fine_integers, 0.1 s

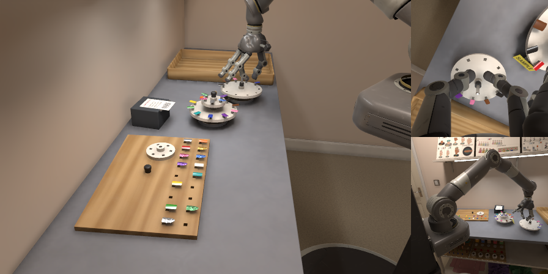R 712 -137 134, 0 -2 -100, 29 96 -2, 15, tips 0 -20 176, 30 125 157, 0 18 178, -30 123 158. Base. Camera -112 880 580, 63 -59 -50, -67 -74 2
71160,-13709,13366,4529,31012,-360,1518,0,-2034,17576,3034,12504,15651,0,1814,17778,-3034,12326,15835,0,0,0

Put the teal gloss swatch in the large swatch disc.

68233,-8008,13388,5499,30949,-189,1548,0,-2020,17570,3034,12506,15648,0,1769,17781,-3034,12533,15683,0,1,0
